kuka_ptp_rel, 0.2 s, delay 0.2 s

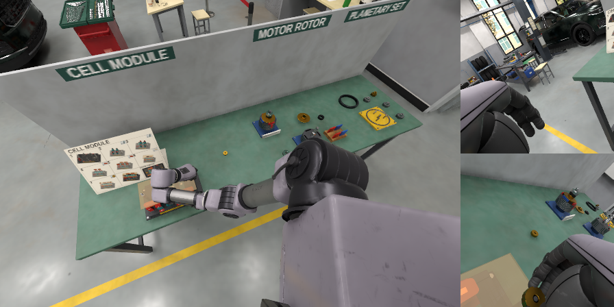R joints 21 1 58 -30 -99 123, 456 -381 950, 1 0 -100, -54 -84 -1, 21, tips 16 29 124, 22 64 124, 5 64 124, -12 43 56, -28 40 51. L joints -57 8 135 -1 -23 18, 230 275 1057, 30 -14 -94, -95 -10 -29, 42, tips 15 -18 124, 23 -75 125, 5 -75 125, -13 -76 122, -34 -76 109. Torso joints 689. Base. Camera 173 -67 1787, 10 -51 -86, -98 -19 0

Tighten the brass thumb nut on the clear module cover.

R: PTP_REL {A1 -3.53, A2 -1.22, A3 5.06, A4 -5.99, A5 1.84, A6 -9.32}
R: GRIP(22.9)
R: SET_thumb({thumb_x -1.2, thumb_y -1.3, thumb_z 0.0})
R: SET_index({index_x 0.0, index_y 1.0, index_z -1.0})
R: SET_middle({middle_x 0.0, middle_y 2.0, middle_z 0.0})
L: PTP_REL {A1 -0.09, A2 0.14, A3 -0.02, A4 -0.19, A5 0.09, A6 0.29}
L: GRIP(42.0)
